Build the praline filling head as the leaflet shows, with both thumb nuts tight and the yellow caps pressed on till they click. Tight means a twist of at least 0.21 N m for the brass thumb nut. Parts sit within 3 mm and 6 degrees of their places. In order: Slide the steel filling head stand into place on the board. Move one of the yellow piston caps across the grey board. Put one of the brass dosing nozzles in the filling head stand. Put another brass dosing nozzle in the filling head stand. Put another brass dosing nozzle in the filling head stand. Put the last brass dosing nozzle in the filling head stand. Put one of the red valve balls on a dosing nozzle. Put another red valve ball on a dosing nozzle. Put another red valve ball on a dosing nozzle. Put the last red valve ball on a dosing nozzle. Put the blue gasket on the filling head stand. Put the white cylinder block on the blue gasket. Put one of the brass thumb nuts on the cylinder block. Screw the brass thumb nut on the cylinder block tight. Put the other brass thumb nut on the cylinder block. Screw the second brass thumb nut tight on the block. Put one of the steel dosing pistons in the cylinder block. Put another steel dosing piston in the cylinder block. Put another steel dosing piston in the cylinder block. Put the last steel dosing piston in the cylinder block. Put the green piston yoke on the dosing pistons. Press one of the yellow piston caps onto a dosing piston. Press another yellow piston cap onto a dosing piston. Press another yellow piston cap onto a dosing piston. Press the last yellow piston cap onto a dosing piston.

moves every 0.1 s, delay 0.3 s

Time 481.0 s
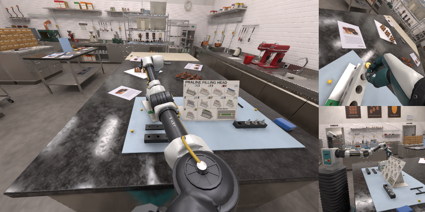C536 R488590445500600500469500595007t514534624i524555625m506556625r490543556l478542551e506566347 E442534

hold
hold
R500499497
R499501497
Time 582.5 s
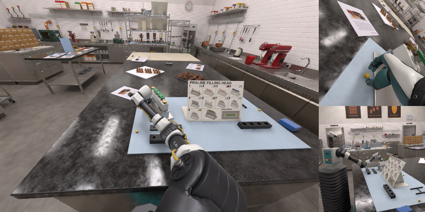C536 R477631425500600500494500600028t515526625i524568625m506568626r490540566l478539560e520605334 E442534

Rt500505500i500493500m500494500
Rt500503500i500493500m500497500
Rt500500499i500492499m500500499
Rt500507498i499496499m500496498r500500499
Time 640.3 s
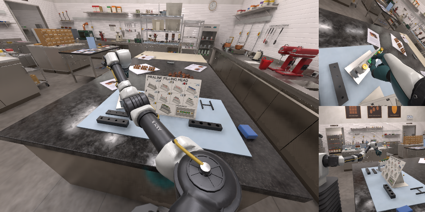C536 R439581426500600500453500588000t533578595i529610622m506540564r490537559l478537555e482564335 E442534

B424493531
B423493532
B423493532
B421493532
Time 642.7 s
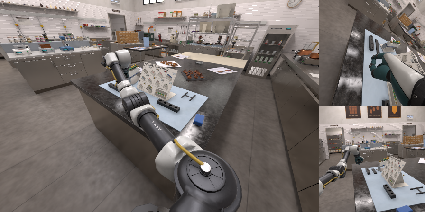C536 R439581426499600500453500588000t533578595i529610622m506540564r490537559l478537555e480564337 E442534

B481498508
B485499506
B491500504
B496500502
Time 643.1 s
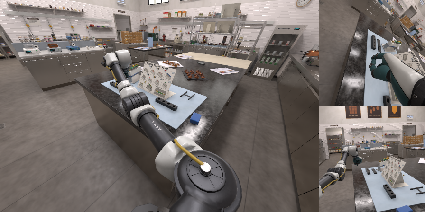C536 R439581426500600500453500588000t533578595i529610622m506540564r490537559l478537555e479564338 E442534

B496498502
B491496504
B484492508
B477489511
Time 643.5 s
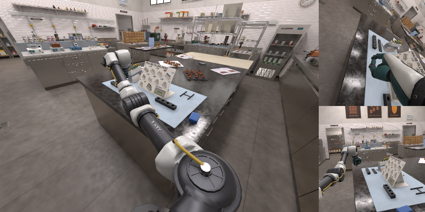C536 R439581426500600500453500588000t533578595i529610622m506540564r490537559l478537555e480564338 E442534

B471486514
B465483517
B460480520
B456478522
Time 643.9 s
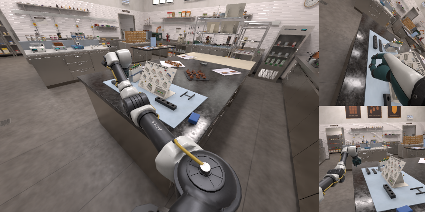C536 R440581426500600500453500588000t533578595i529610622m506540564r490537559l478537555e483565337 E442534

B454477523
B451475525
B448474526
B448474526
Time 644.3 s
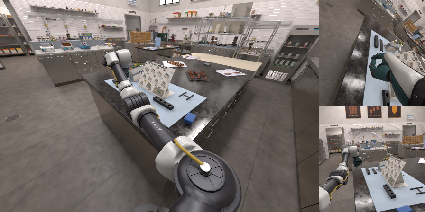C536 R439581426500600500453500588000t533578595i529610622m506540564r490537559l478537555e482564337 E442534

B448474526
B450474525
B451475524
B454477522
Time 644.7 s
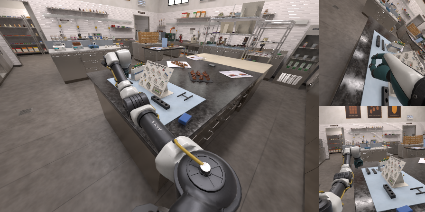C536 R439581426500600500453500588000t533578595i529610622m506540564r490537559l478537555e482564337 E442534

B459480520
B463482518
B468484516
B474487513
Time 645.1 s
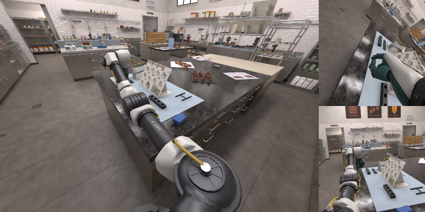C536 R439581426500600500453500588000t533578595i529610622m506540564r490537559l478537555e481564337 E442534

B481491510
B488494506
hold
B498498501
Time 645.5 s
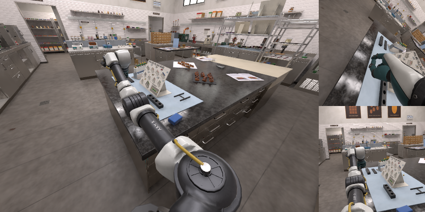C536 R438581426499600500453500588000t533578595i529610622m506540564r490537559l478537555e479564337 E442534

B498498502
B496496503
B494494504
B491491506
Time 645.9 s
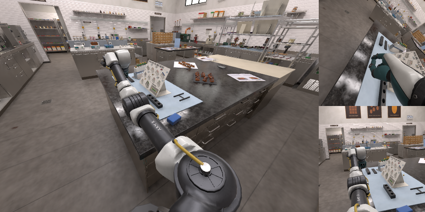C536 R439581426500600500453500588000t533578595i529610622m506540564r490537559l478537555e480564337 E442534

B490489507
B488487508
B486485509
B484483511
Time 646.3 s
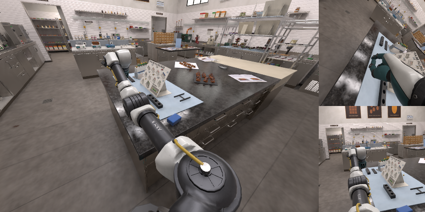C536 R439581426500600500453500588000t533578595i529610622m506540564r490537559l478537555e481564338 E442534

B483481512
B482479513
B480477514
B478476515
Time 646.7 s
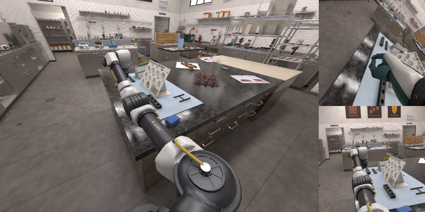C536 R439581426500600500453500588000t533578595i529610622m506540564r490537559l478537555e481564338 E442534

B476475516
B475473517
B473471518
B472469519
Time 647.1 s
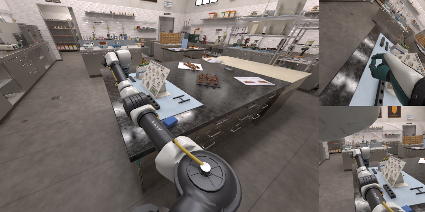C536 R439581426500600500453500588000t533578595i529610622m506540564r490537559l478537555e481564337 E442534

B471468520
B471467520
B469466521
B469465522
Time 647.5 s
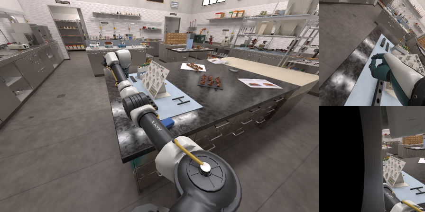C536 R439581426500600500453500588000t533578595i529610622m506540564r490537559l478537555e481564338 E442534

B468464523
B466463523
B465462524
B465461524
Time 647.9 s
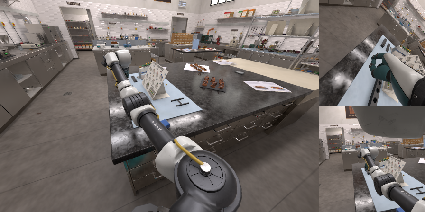C536 R439581426500600500453500588000t533578595i529610622m506540564r490537559l478537555e482564338 E442534

B466461524
B465461524
B465461525
B464460525
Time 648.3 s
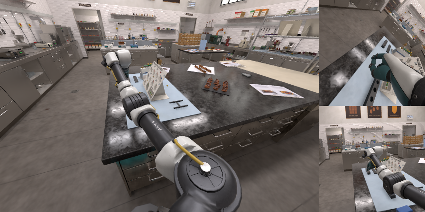C536 R439581426500600500453500588000t533578595i529610622m506540564r490537559l478537555e480564338 E442534

B464460525
B464460525
B465461524
B465461524
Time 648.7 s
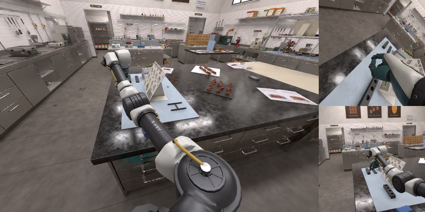C536 R439581426500600500453500588000t533578595i529610622m506540564r490537559l478537555e482564338 E442534

B465461524
B465461524
B466462524
B466462524
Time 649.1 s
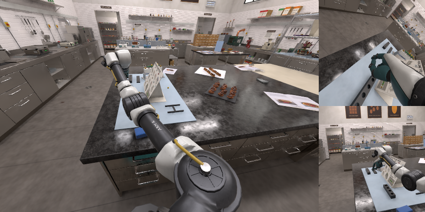C536 R439581426500600500453500588000t533578595i529610622m506540564r490537559l478537555e481564338 E442534

B467464523
B468465522
B469466521
B470467521
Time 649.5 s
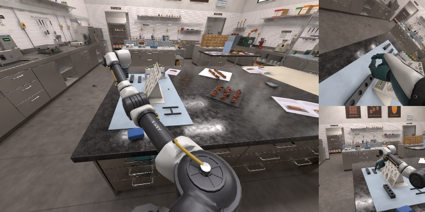C536 R439581426500600500453500588000t533578595i529610622m506540564r490537559l478537555e480564337 E442534

B471468520
B473469519
B473470518
B475472517
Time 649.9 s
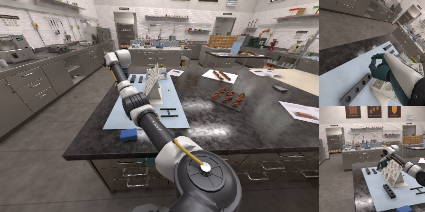C536 R439581426500600500453500588000t533578595i529610622m506540564r490537559l478537555e481564338 E442534

B476474516
B478475516
B479477515
B481479513
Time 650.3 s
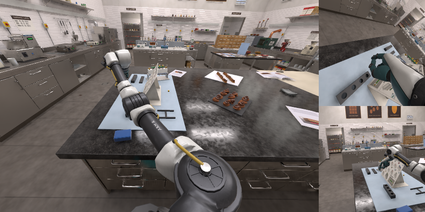C536 R439581426500600500453500588000t533578595i529610622m506540564r490537559l478537555e481564337 E442534

B482481512
B484483511
B486485510
B488487508
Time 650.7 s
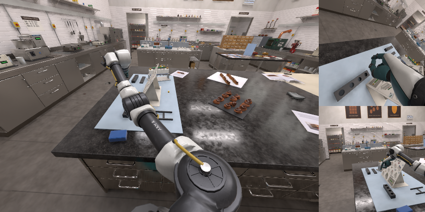C536 R439581426500600500453500588000t533578595i529610622m506540564r490537559l478537555e480564337 E442534

B489489507
B491491506
B493493505
B495494503
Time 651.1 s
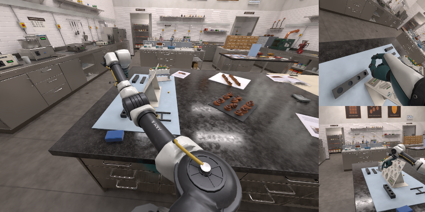C536 R439581426500600500453500588000t533578595i529610622m506540564r490537559l478537555e479564337 E442534

hold
hold
hold
hold
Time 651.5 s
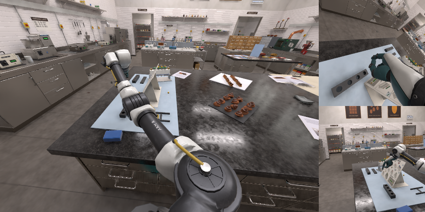C536 R439581426500600500453500588000t533578595i529610622m506540564r490537559l478537555e480564337 E442534

hold
hold
hold
hold
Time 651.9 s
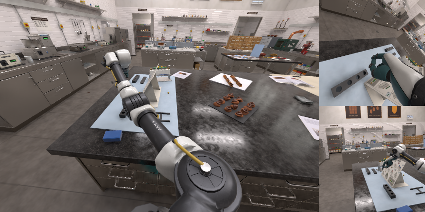C536 R439581426500600500453500588000t533578595i529610622m506540564r490537559l478537555e480564337 E442534

hold
R501488497
R503477498
R506463498501501500500
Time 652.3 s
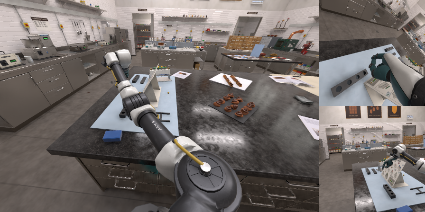C536 R439581426500600500453500588000t533578595i529610622m506540564r490537559l478537555e480564337 E442534

R511456499
R518449501502502501500
R527448503502503501500
R535451506503505501500
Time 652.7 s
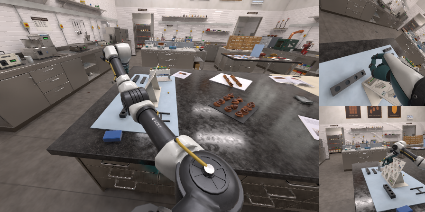C536 R441569426500600501454499589000t533578595i529610622m506540564r490537559l478537555e479554337 E442534

R541457509503506502500
R547466513503507502500
R551474515502508502500
R554483516502509503500
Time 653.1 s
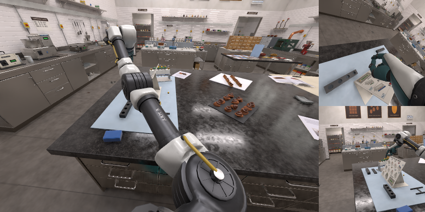C536 R453551430498600504459495591000t533578595i529610622m506540564r490537559l478537555e484539338 E442534

R555491517502509503500
R555500518503510502500
R555505519503510502500
R554513518502510502500
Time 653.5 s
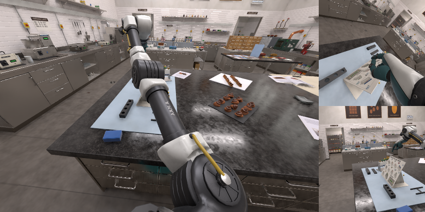C536 R474543437495600507470492595000t533578595i529610622m506540564r490537559l478537555e494532340 E442534

R552517518502510502500
R551522517503510501500
R549526516503510501500
R547529515503510501500
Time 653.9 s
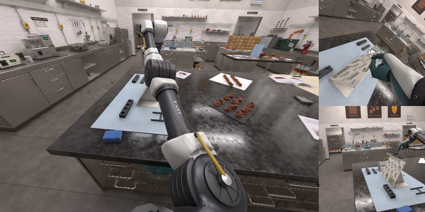C536 R495548446493599511484488598000t533578595i529610622m506540564r490537559l478537555e504534344 E442534

R544532515503509500500
R541536514504508499500
R538540512504508499500
R533546511504507499500
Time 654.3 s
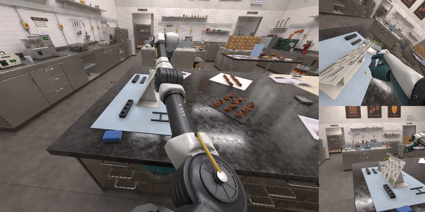C536 R514560454494599515498485599000t533578595i529610622m506540564r490537559l478537555e512541347 E442534

R525548509503505499500
R517547506502503499500
R509541502501502499500
R504532499501501499500
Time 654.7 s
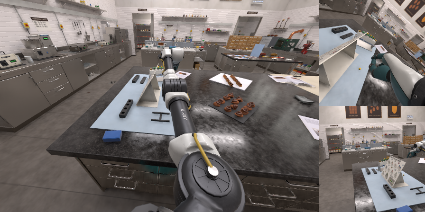C536 R527578460497598520506480598000t533578595i529610622m506540564r490537559l478537555e519554349 E442534

R502525497
R501514496
hold
hold
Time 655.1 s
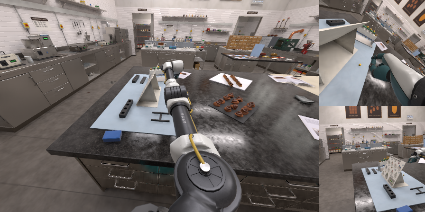C536 R530593463498598521508479598000t533578595i529610622m506540564r490537559l478537555e521561349 E442534

hold
hold
B500499500
B502493501
B504482503
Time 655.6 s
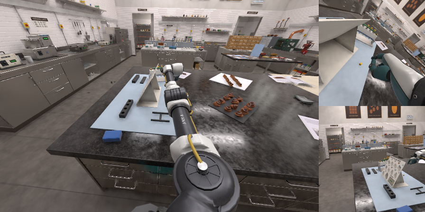C536 R530594463498598521508479597000t533578595i529610622m506540564r490537559l478537555e521562349 E442534

B507469505
B509460506
B510457507
B509460507
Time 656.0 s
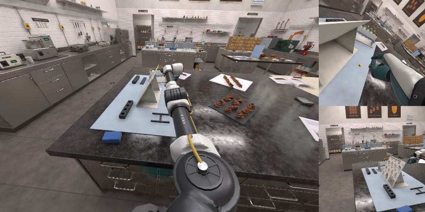C535 R531594463498598521508479597000t533578595i529610622m506540564r490537559l478537555e522562352 E442534

B507467505
B504480503
hold
hold
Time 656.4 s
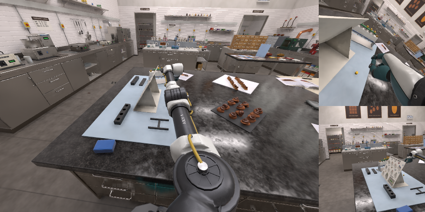C536 R530596462498598521508480598000t533578595i529610622m506540564r490537559l478537555e520562346 E442534

hold
R501500492
hold
hold
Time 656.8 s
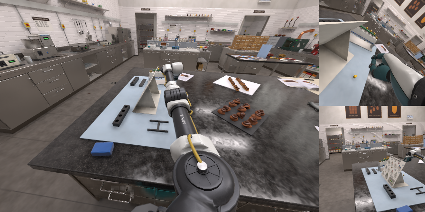C536 R530593463498598521508479597000t533578595i529610622m506540564r490537559l478537555e521562350 E442534

hold
R499497495
hold
hold
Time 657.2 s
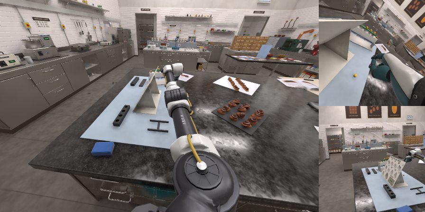C536 R530595463498598521508479598000t533578595i529610622m506540564r490537559l478537555e521563349 E442534

hold
R500502495
R500507495e501511501
R500515495e502523501
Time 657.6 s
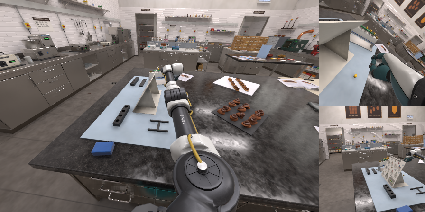C536 R530594463498598521508479597000t533578595i529610622m506540564r490537559l478537555e521562349 E442534

R500522495e503533501
R500526496e505536501
R501524496500500500500e505533501
R501522495e505532501
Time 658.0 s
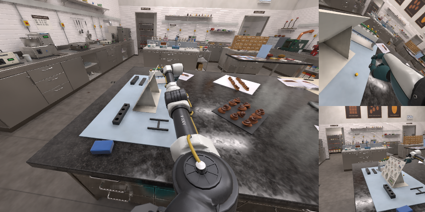C536 R531596462498598521508479598000t533578595i529610622m506540564r490537559l478537555e523565349 E442534

R500520495e504530501
R500520495e504529501
R501519496e504528502
R501521496e505530502
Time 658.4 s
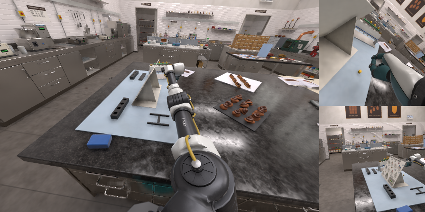C537 R534596460499598521508480598000t533578595i529610622m506540564r490537559l478537555e529570347 E442534

R500522496500500500500e505531502
R501521496e506530501
R501520496e507528501
R501518496e508526501
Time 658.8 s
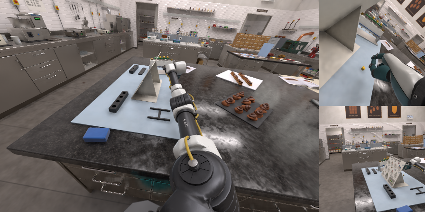C538 R539595457499598521508480598000t533578595i529610622m506540564r490537559l478537555e535572345 E442534

R501514496e507524502
R501507496e504517502
R501500496500500501500
hold
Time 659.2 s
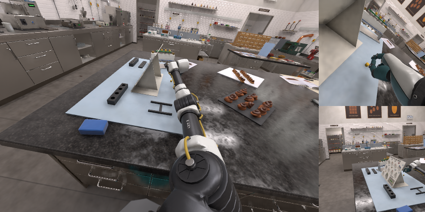C539 R543593455499598521508479598000t533578595i529610622m506540564r490537559l478537555e542571342 E442534

hold
hold
hold
R501505503503500500500
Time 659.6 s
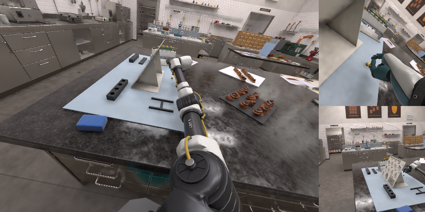C539 R546590453498598521509479597000t533578595i529610622m506540564r490537559l478537555e546571342 E442534

R502510508506500501500
R502516510507500501500
R502517509506500500500
R502517506505500499500
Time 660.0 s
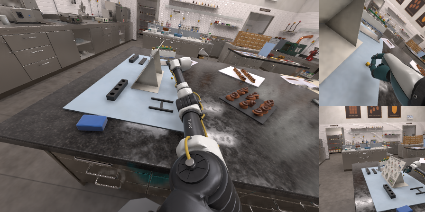C539 R546592456498597524509476597000t533578595i529610622m506540564r490537559l478537555e545572342 E442534

R501515502
R501513498
R500509496
R501504492499500500500
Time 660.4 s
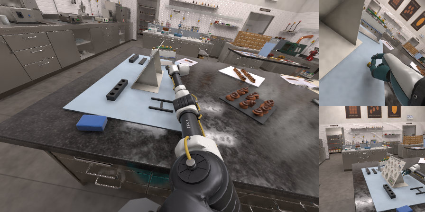C539 R547600460498595530508470595000t533578595i529610622m506540564r490537559l478537555e542573342 E442534

R500498489497500501500
R500495487495500501500
R498495487495500501500
R499495487495500500500
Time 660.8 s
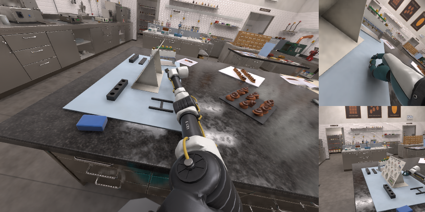C539 R547602459498596529508472596000t533578595i529610622m506540564r490537559l478537555e544575341 E442534

R499496486495500500500
R499495487495500501500
R499495487495500501500
R499495487495500501500
